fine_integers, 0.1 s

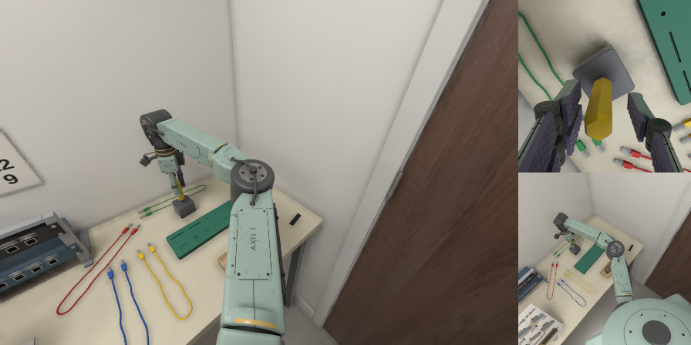R 855 95 123, 0 0 -100, -100 4 0, 44. Base. Camera 240 -27 567, 79 -25 -57, -30 -95 0
85515,9527,12294,-21803,22588,-67,4448,0,0,0

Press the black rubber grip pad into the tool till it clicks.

85515,9527,13694,-21809,22589,-61,4449,0,0,0
